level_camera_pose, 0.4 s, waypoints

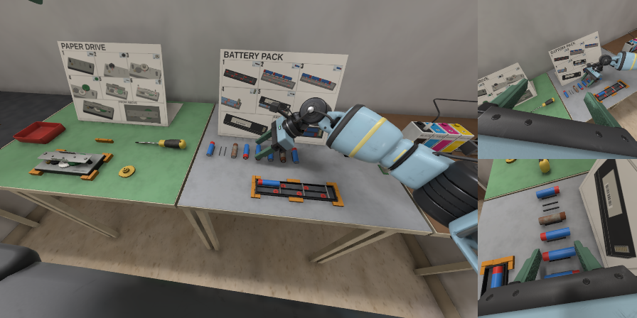R 72 400 399, -67 74 7, 11 0 99, 64. L -208 -22 213, 36 50 79, 72 38 -57, 110. Base. Camera 430, 0 75 66, 100 0 0
R518600350433574507511500599064 L448494303536550579572538443110 B500500500

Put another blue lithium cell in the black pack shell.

R523593345435574518527500596060
